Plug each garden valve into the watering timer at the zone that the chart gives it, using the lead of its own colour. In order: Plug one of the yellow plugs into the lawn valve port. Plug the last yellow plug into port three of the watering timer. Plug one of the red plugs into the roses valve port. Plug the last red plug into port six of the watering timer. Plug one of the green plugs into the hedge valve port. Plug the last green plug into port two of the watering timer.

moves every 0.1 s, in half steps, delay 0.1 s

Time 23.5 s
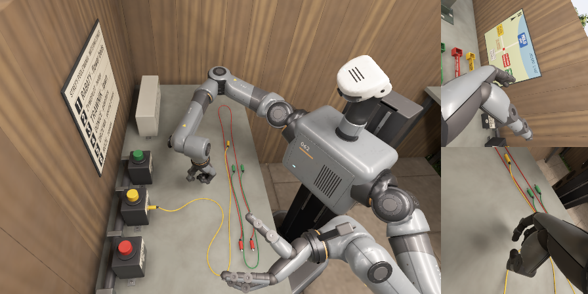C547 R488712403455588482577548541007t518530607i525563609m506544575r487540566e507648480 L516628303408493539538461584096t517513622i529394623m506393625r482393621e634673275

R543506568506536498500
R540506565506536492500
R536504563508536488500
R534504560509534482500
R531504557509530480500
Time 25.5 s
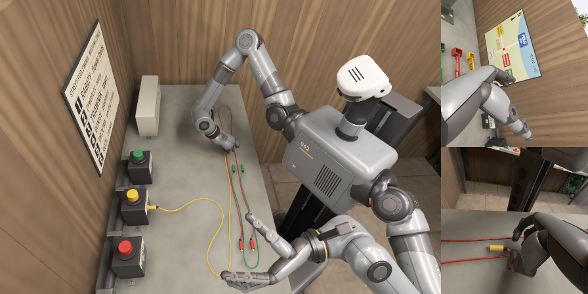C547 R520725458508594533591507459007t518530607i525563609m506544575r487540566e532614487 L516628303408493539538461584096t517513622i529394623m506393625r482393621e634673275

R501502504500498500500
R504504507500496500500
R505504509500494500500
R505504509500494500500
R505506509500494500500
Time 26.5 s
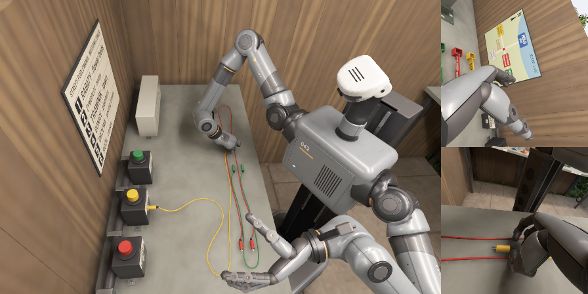C547 R522727462505594534594507466007t518530607i525563609m506544575r487540566e532614487 L516628303408493539538461584096t517513622i529394623m506393625r482393621e634673275

R501512502
R501512502
R500510503
R500506500
R500506500
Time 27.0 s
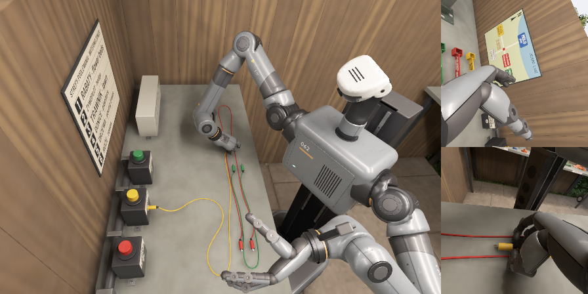C547 R522730462505594534594507466007t518530607i525563609m506544575r487540566e530616487 L516628303408493539538461584096t517513622i529394623m506393625r482393621e634673275

R500506500
R500498500t499501501
hold
hold
hold
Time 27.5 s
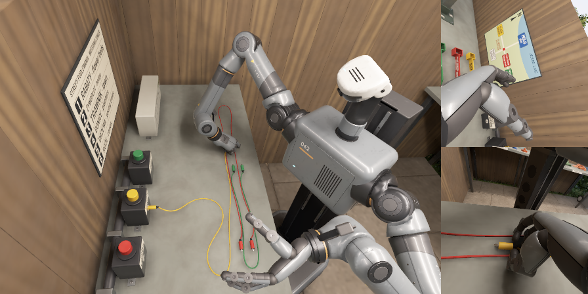C547 R521731462505594534594507466007t517530608i525563609m506544575r487540566e530616487 L516628303408493539538461584096t517513622i529394623m506393625r482393621e634673275

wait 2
R499502498t500502500i500497500
R497502497t500504500i500495500
hold
Ri499495500
Rt499503500i499495500
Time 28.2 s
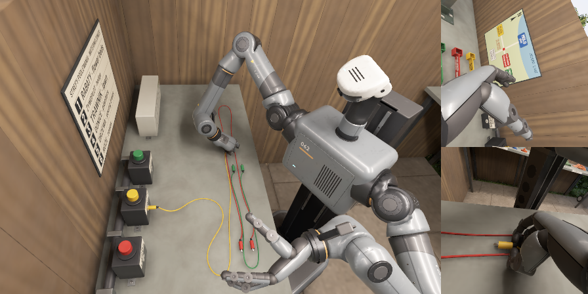C547 R521731462505594534594507465002t518533608i525558609m506544575r487540566e530617487 L516628303408493539538461584096t517513622i529394623m506393625r482393621e634673275

Rt499503500i499495500
Rt499500499i500499499
Rt500505498i500495497m500500499r500500499
Rt500509496i499491495m500500497r500500497
Rt501512495i499489494
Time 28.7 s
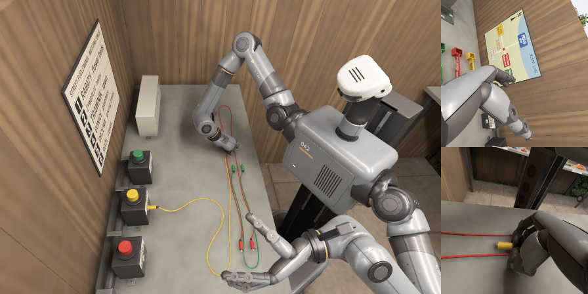C547 R521731462505594534594507465000t518534607i525554609m506544574r487540565e530617487 L516628303408493539538461584096t517513622i529394623m506393625r482393621e634673275

Rm500500497r500500497
Rm500500497r500500497
Rm500500497r500500497
Ri499491495m500500497r500500497
R500490500m500500497r500500497
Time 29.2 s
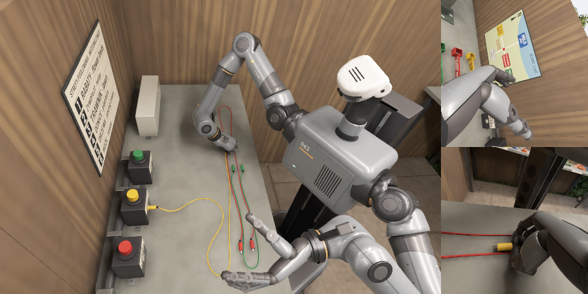C547 R521731462505594534594507466000t517536606i524553609m506544570r487540561e530617487 L516628303408493539538461584096t517513622i529394623m506393625r482393621e634673275

R500480500
R502466499t502510496m500500497r500501498
R498452501500498500500
R488438507498492501500i499491494m500500497r500501498
R477432516498484501500
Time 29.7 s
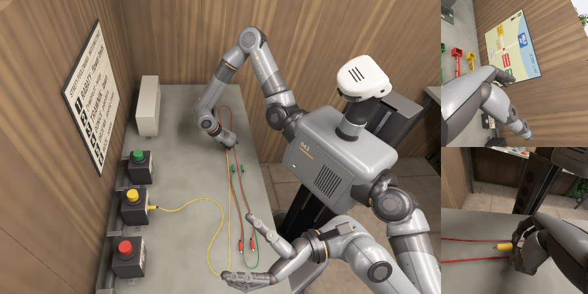C547 R520720463504594533595507468000t516536607i524553609m506544565r487541558e537608484 L516628303408493539538461584096t517513622i529394623m506393625r482393621e634673275

R462452526497474503500
R449476536495468504500i499490494m500501499r500502499
R442490540495464504500
R442496540494464505500
R445496540494464505500
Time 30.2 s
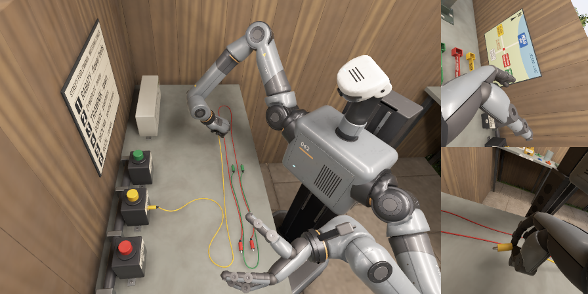C547 R508713471492595529599510494000t516536607i524552609m506545563r486543556e540605483 L516628303408493539538461584096t517513622i529394623m506393625r482393621e634673275

R446496539497462505500
R445496540497462505500
R446498542495464507500
R447498543495464507500
R451496545495464504500
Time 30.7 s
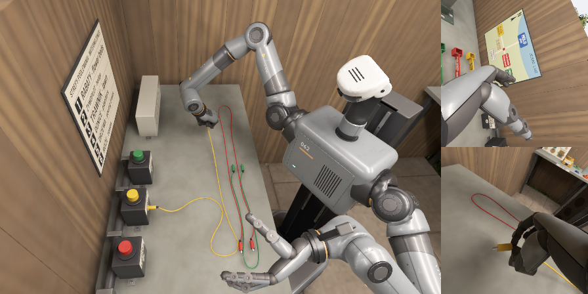C547 R491712483478596517594516531000t516536607i524552609m506545563r486543556e539606484 L516628303408493539538461584096t517513622i529394623m506393625r482393621e634673275

R456496544494464505500
R457496545495462507500
R460496549495462507500
R462496549494464505500
R462496549495464504500
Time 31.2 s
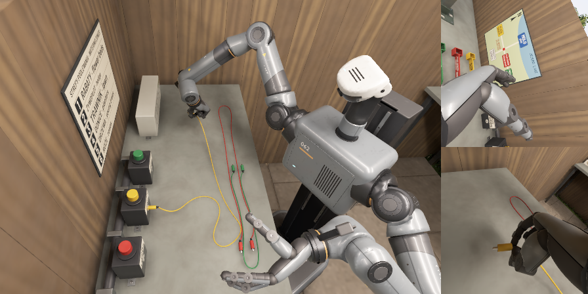C547 R479711495470595502577523560000t516536607i524552609m506545563r486543556e541606485 L516628303408493539538461584096t517513622i529394623m506393625r482393621e634673275

R461498550497464505500
R461498550495464507500
R460498549494464505500
R453506546494464505500
R443514541495468504500
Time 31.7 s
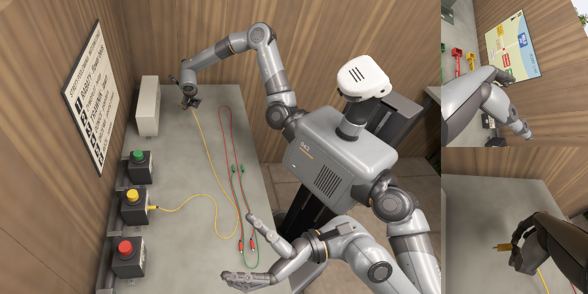C547 R467711508468594486551530581000t516536607i524552609m506545563r486543556e541609487 L516628303408493539538461584096t517513622i529394623m506393625r482393621e634673275

R442524524498480504500
R447532505500492503500
R469522497
R490506498
hold
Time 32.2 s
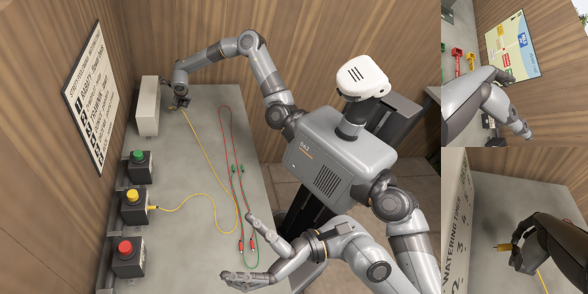C547 R456717510468593482543531585000t516536607i524552609m506545563r486543556e535616490 L515628303408493539538461584096t517513622i529394623m506393625r482393621e634673275

hold
hold
hold
R480516501500500503500
R460530502499500506500
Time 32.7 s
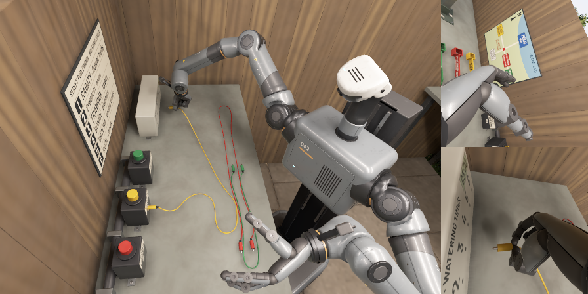C547 R454717510466593482542532585000t516536607i524552609m506545563r486543556e533617490 L516628303408493539538461584096t517513622i529394623m506393625r482393621e634673275

R452528501499500506500
R455516498
R469504497
R482498497
R487496497
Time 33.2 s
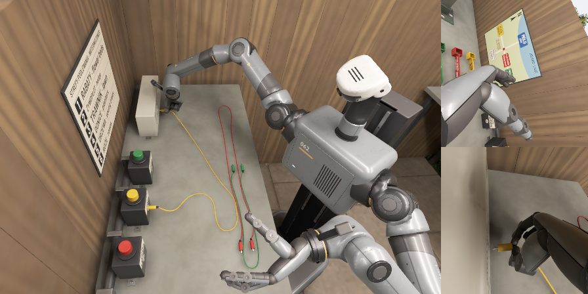C547 R444722510464592482542533585000t516536607i524552609m506545563r486543556e527625491 L516628303408493539538461584096t517513622i529394623m506393625r482393621e634673275

R487498497
R486498496
R486498493
hold
hold
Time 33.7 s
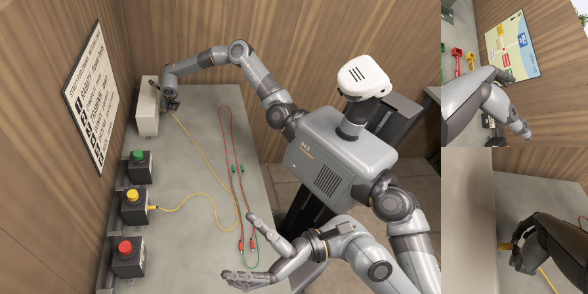C547 R442721510465592482542533585000t516537607i524553609m506545563r486543556e526627491 L516628303408493539538461584096t517513622i529394623m506393625r482393621e634673275

R491498495
L499500498
hold
R489498496
R483498496
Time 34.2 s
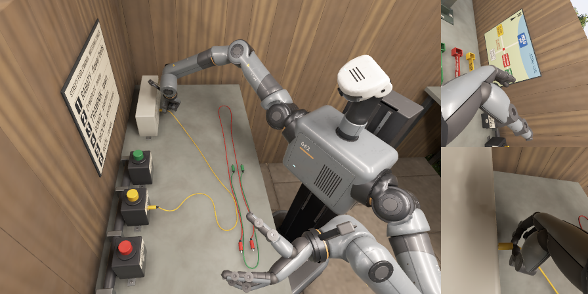C547 R442721510464592482542533585000t516537607i524553609m506545563r486543556e526627491 L516628303408493539538461584096t517513622i529394623m506393625r482393621e634673275

R481498495
R479498494
R475498492
R474500490
R475500492
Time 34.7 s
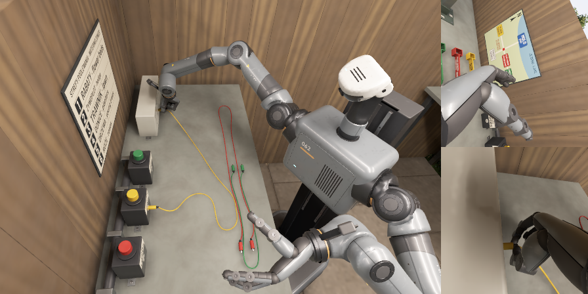C547 R440721510465592483543532585000t515539606i525554610m506545563r486543556e524629491 L516628303408493539538461584096t517513622i529394623m506393625r482393621e634673275

R474498490
hold
L493504498
hold
R477498488
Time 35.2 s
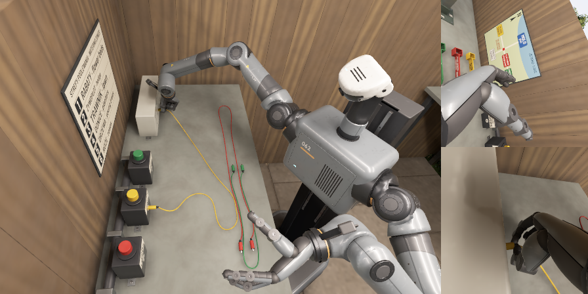C547 R440721510465592483543532584000t514540605i525555610m506545563r486543556e524629491 L517628303408492539538461584096t517513622i529394623m506393625r482393621e634673275

R478498489
R488500492498496501500
R496500495
R502500496
R503500497
R503500497
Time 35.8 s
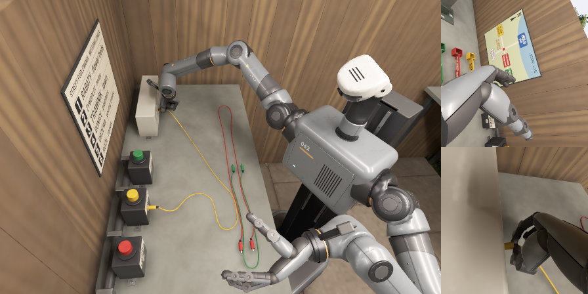C547 R440721510464592482541533585000t515539606i525554610m506545563r486543556e525627490 L516628303408493539538461584096t517513622i529394623m506393625r482393621e634673275

R502500499500500500500 L499500498
R502500499 L497500500
R502500499
R502500499 L498500501
Rt503504498i500494495m500499502r500499503
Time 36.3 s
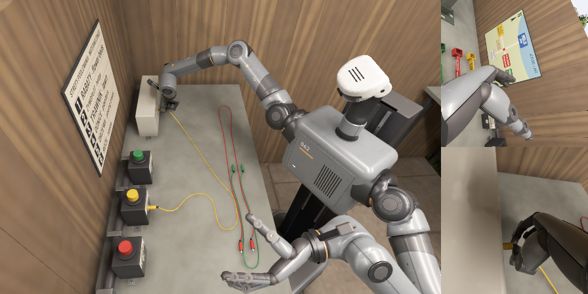C547 R441721510464592482541533585000t516538606i524553610m506545563r486543556e525627490 L516628303408493538538461584096t517513622i529394623m506393625r482393621e634673275

Rt502497500i500502498m500498507r500499505
Rt502493501i501508499m500499507r500498508
Rt501493501i501509500m500500506
Rt501493502i501508501m500501506r500499505 L502500499
Ri500503500r500499503
